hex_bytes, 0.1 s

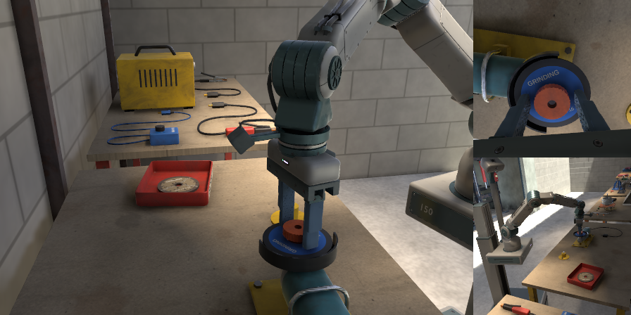R 86 305 505, 1 100 0, -40 0 92, 55. Camera 424, 0 36 93, 100 1 0

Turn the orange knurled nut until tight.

800800800800800800D73
